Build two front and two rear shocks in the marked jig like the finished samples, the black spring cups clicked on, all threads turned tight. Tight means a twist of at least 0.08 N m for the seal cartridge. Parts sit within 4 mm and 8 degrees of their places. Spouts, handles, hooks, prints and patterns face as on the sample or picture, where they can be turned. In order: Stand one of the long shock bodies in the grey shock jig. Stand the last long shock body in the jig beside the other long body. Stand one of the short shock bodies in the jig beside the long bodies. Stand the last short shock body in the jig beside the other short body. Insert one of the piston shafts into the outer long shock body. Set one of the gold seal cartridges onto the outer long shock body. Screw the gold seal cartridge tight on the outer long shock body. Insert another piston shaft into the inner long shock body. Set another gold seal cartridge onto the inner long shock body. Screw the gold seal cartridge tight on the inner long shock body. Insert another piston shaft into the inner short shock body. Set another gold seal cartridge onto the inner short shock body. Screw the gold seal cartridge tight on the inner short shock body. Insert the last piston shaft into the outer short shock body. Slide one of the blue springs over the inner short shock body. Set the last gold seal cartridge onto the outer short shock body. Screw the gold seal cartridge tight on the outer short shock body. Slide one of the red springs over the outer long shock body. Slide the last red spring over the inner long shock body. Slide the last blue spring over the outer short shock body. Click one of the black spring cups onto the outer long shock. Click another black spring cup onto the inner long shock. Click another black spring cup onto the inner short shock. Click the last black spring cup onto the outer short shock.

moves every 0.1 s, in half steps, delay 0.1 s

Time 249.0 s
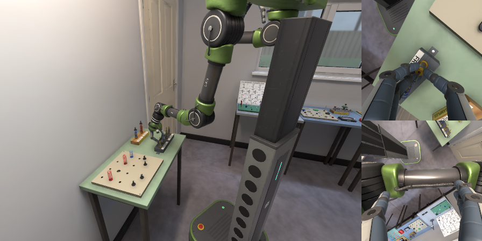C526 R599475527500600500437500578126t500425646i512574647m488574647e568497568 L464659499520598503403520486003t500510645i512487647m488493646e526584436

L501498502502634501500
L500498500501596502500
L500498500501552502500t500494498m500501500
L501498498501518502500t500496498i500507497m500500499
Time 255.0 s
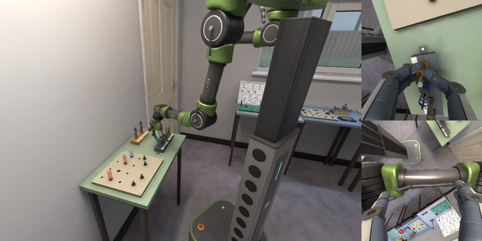C526 R599475527500600500437500578126t500425646i512574647m488574647e568497568 L464659499516598490417519553005t500512645i512491647m488489646e528585433

L500498494500382500500t500503500i500497500m500497500
L500498494500370500500t500503500i500496500m500496500
L500500494498368501500t500503500
L500500494498368501500t500501500i500496500
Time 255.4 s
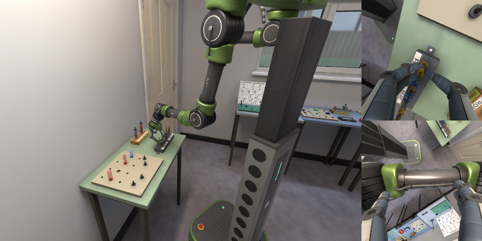C526 R599475527500600500437500578126t500425646i512574647m488574647e568497568 L464659499520598501402520498011t500515645i512488647m488486647e527584435

L503498495498368501500i500497500
L503498495499368502500m500499500
L505498495498368501500t500501500
L505498495500368500500
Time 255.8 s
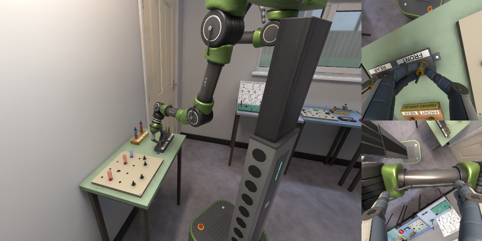C526 R599475527500600500437500578126t500425646i512574647m488574647e568497568 L464659498513598514433519429015t500517645i512484647m488484647e524583438

L505498496500368500500
L508500498500368500500
L506498500498368501500
L506498498499368498500
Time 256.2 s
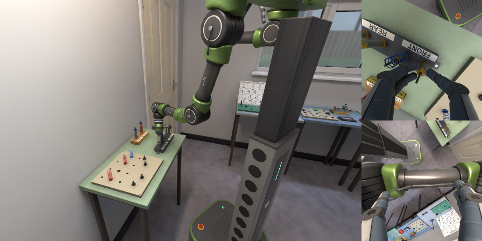C526 R599475527500600500437500578126t500425646i512574647m488574647e568497568 L465659498497598519514520403017t500518645i512484647m488484647e521583441

L506498498499368498500
L504498501499368498500
L505498503500368500500
L503498503500368500500
